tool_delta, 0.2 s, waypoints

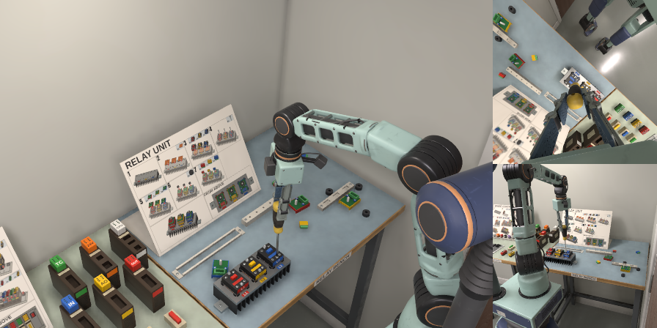R 127 1111 1119, -3 100 1, 20 2 -98, 31. Base. Camera 1382, 2 65 76, 100 -4 0

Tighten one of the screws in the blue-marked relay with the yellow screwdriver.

R500501493500500481491 B500500500
